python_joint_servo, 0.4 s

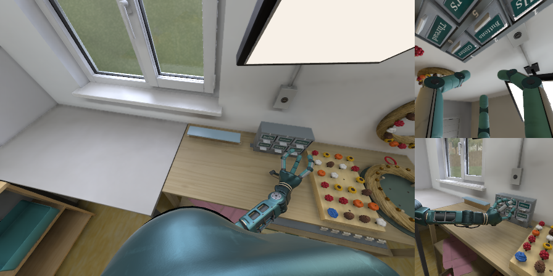R joints 77 10 80 54 -19 -69, 289 -544 168, 54 -70 47, -8 51 86, 60, tips 0 -38 153, 33 19 152, -33 19 153. Torso joints 652. Base. Camera 101 -26 741, 59 -21 -78, -33 -94 0
arm.servo_j([1.350, 0.173, 1.396, 0.949, -0.338, -1.197])
arm.gripper.move(0.060)
arm.move_thumb(0.000, -0.038, 0.153)
arm.move_index(0.033, 0.019, 0.152)
arm.move_middle(-0.033, 0.019, 0.153)
torso.move(0.652)
base.move(0.000, 0.000, 0.000)

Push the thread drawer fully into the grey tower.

arm.servo_j([1.462, 0.181, 1.506, 0.862, -0.484, -1.702])
arm.move_thumb(0.000, -0.039, 0.152)
arm.move_index(0.034, 0.020, 0.152)
arm.move_middle(-0.033, 0.020, 0.153)
